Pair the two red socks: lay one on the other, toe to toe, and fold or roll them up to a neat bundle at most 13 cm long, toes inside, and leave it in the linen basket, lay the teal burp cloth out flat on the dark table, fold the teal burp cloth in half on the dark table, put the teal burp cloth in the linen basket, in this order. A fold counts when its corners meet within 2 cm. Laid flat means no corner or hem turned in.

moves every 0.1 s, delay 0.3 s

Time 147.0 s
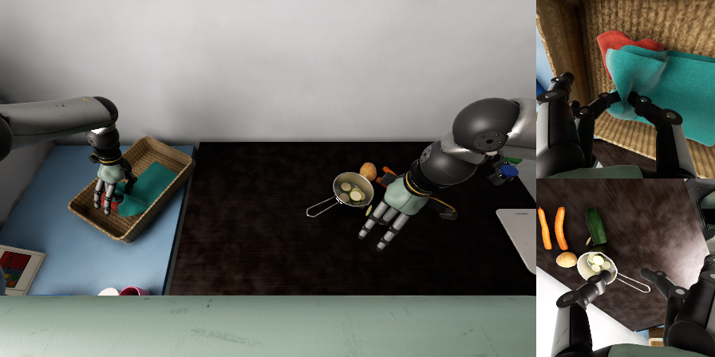C558 R575637314500600510444508418042t500469645i523603629m500529647r477600631e636541276 L379675348484594470545534583003t500511642i523422645m500490645r477422645e391562307 E500557

hold
hold
hold
hold
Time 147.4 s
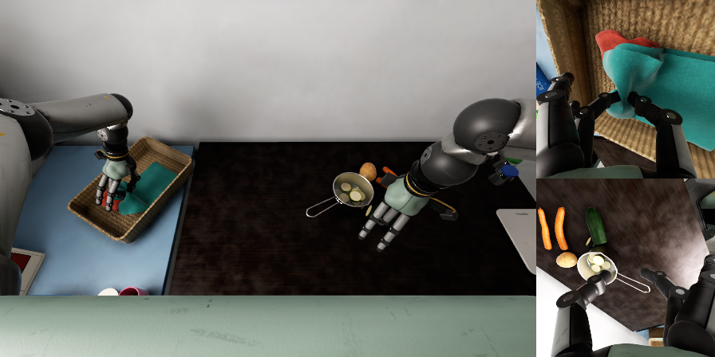C558 R575637314500600510444508418042t500469645i523603629m500529647r477600631e637541276 L379675349481592466544539581003t500511642i523422645m500490645r477422645e401566313 E500557

hold
L498494495
L495490491
L492492487502500498500
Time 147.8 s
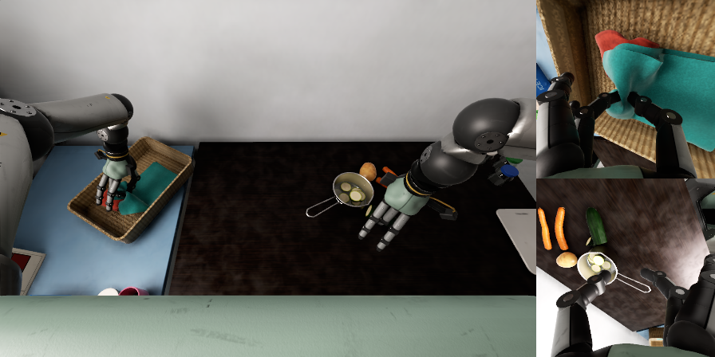C558 R575637314500600510444508418042t500469645i523603629m500529647r477600631e636541276 L379675349481592466544539581003t500511642i523422645m500490645r477422645e401566312 E500557

L493498486504500497500
L496505490505500496500
L499509496505500496500t500483492
L500507498504499498500t500491496i500494497m500520489r500494497
